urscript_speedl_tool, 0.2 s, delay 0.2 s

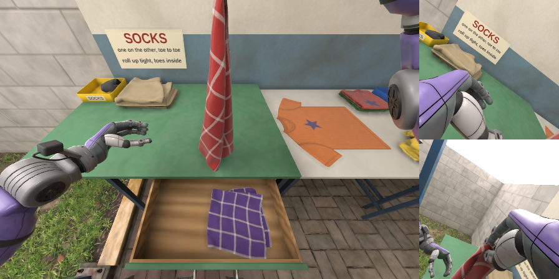R 26 -13 307, -48 88 1, -86 -47 20, 0, tips 15 48 121, 23 55 125, 4 54 125, -13 49 122. L -193 296 292, 85 34 41, 43 0 -90, 47, tips 15 -16 125, 21 -78 126, 4 -78 125, -13 -78 121. Base. Head 0 48. Camera 1283, 0 74 67, 100 0 0

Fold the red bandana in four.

speedl(in_tool([0.014, 0.014, 0.008, 0.04, 0.25, -0.47]), a=5) # right
rq_move(255) # right
set_thumb([0.000, 0.000, 0.000]) # right
set_index([0.000, 0.000, 0.000]) # right
set_middle([0.000, 0.000, 0.000]) # right
set_ring([0.000, 0.000, 0.000]) # right
speedl(in_tool([0.000, 0.000, 0.000, 0.00, 0.00, 0.00]), a=5) # left
rq_move(130) # left
set_thumb([0.000, 0.000, 0.000]) # left
set_index([0.000, 0.000, 0.000]) # left
set_middle([0.000, 0.000, 0.000]) # left
set_ring([0.000, 0.000, 0.000]) # left
set_base([0.000, 0.000, 0.00])
set_head([0.00, 0.00])
